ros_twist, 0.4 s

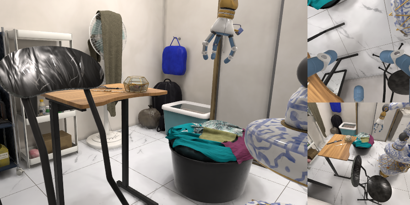R 409 -23 865, 18 3 -98, -62 78 -9, 75, tips 0 -46 146, 39 23 146, -39 23 146. Base. Camera -40 821 875, 66 -72 -21, -73 -68 2

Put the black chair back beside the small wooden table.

twist: {linear: {x: -0.036, y: 0.184, z: -0.059}, angular: {x: 0.09, y: -0.25, z: -0.27}}
gripper: {position: 0.085}
thumb: {thumb_x: 0.000, thumb_y: -0.003, thumb_z: 0.001}
index: {index_x: 0.004, index_y: 0.001, index_z: 0.000}
middle: {middle_x: -0.002, middle_y: 0.001, middle_z: 0.000}
cmd_vel: {linear: {x: 0.000, y: 0.000}, angular: {z: 0.000}}
